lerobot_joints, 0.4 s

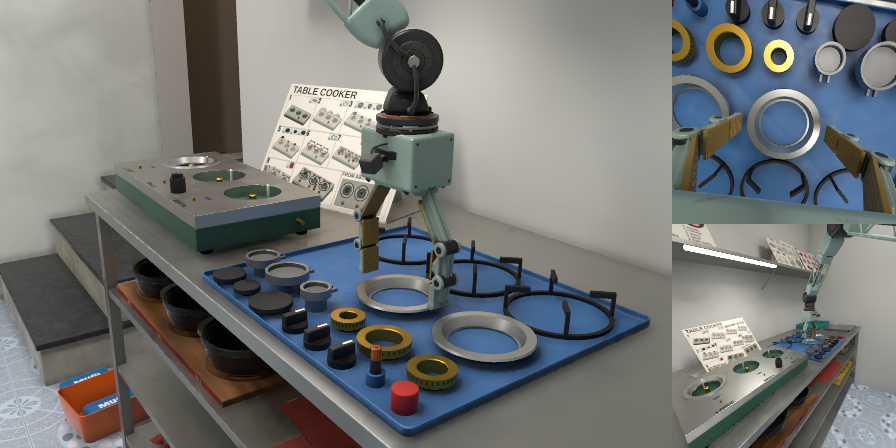R joints 34 57 81 1 42 -34, 797 -504 35, 0 1 -100, 0 100 1, 153. Torso joints 148. Base. Camera 191 -1209 427, 54 79 -30, 83 -56 0
{"j1.pos": 33.5, "j2.pos": 57.0, "j3.pos": 81.0, "j4.pos": 0.8, "j5.pos": 42.1, "j6.pos": -34.3, "grip.pos": 87, "t1.pos": 148.0, "forward.pos": 0.0, "left.pos": 0.0, "turn_left.pos": 0.0}

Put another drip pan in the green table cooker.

{"j1.pos": 33.5, "j2.pos": 57.5, "j3.pos": 81.0, "j4.pos": 0.8, "j5.pos": 41.5, "j6.pos": -33.8, "grip.pos": 87, "t1.pos": 148.1, "forward.pos": -0.1, "left.pos": 0.0, "turn_left.pos": 0.0}
